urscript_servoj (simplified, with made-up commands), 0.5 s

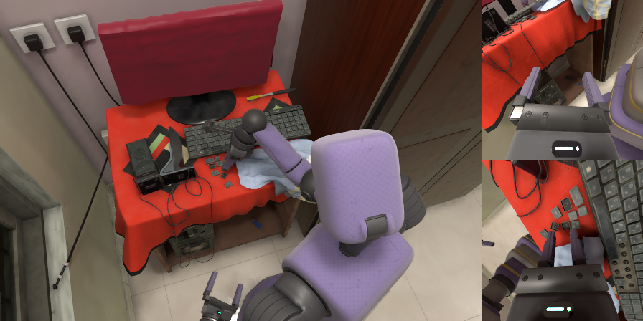R joints 43 0 -4 78 26 -102 150, 450 -72 794, 14 40 -91, 68 -71 -21, 23. L joints -24 9 22 90 106 -81 40, 212 142 718, 50 -85 -13, -81 -41 -42, 68. Torso joints 292. Camera 49 264 1786, 34 -33 -88, -67 -74 2
right: servoj([0.7436, -0.0061, -0.0744, 1.3675, 0.4458, -1.7825, 2.6265])
right: rq_move(171)
left: servoj([-0.4162, 0.1537, 0.3810, 1.5764, 1.8534, -1.4120, 0.7025])
left: rq_move(0)
set_torso([0.292])

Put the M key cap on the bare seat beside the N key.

right: servoj([0.7539, -0.0194, -0.0840, 1.2981, 0.4341, -1.7254, 2.6121])
